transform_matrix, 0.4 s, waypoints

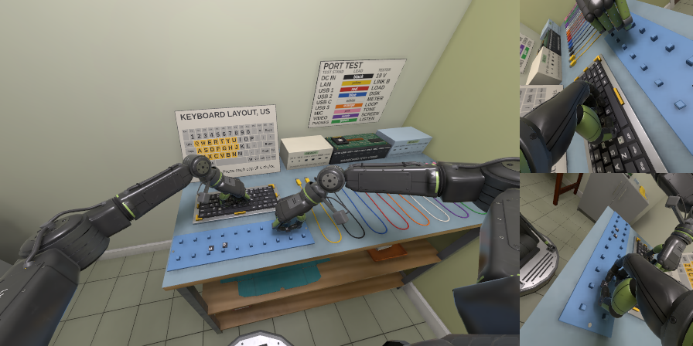R 392 -166 20, 1 0 -100, 6 100 0, 4, tips 18 33 106, 18 59 109, 7 45 63, -10 42 56, -22 41 51. L 536 -12 7, 8 6 -99, 1 100 6, 14, tips 17 -26 106, 18 -66 106, 6 -44 74, -10 -40 66, -21 -39 60. Base. Camera 104 -19 516, 75 -16 -64, -20 -98 0
right matrix: -0.998 0.064 0.014 0.392 0.064 0.998 -0.001 -0.166 -0.014 0.000 -1.000 0.020; gripper: 0.004; thumb: 0.018 0.033 0.106; index: 0.018 0.059 0.109; middle: 0.007 0.045 0.063; ring: -0.010 0.042 0.056; little: -0.022 0.041 0.051
left matrix: -0.996 0.007 0.084 0.536 0.012 0.998 0.064 -0.012 -0.083 0.064 -0.994 0.007; gripper: 0.014; thumb: 0.017 -0.026 0.106; index: 0.018 -0.066 0.106; middle: 0.006 -0.044 0.074; ring: -0.010 -0.040 0.066; little: -0.021 -0.039 0.060
base: 0.000 0.000 0.000

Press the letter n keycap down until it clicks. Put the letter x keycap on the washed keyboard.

right matrix: -0.998 0.065 0.013 0.420 0.065 0.998 -0.001 -0.177 -0.013 -0.001 -1.000 0.025; gripper: 0.000; thumb: 0.018 0.039 0.104; index: 0.020 0.052 0.105; ring: -0.011 0.042 0.056; little: -0.021 0.041 0.051
left matrix: -0.997 0.006 0.079 0.517 0.013 0.996 0.083 -0.003 -0.078 0.084 -0.993 0.022; gripper: 0.007; thumb: 0.017 -0.033 0.105; index: 0.018 -0.063 0.106; middle: 0.006 -0.044 0.071; ring: -0.010 -0.040 0.063; little: -0.021 -0.039 0.058
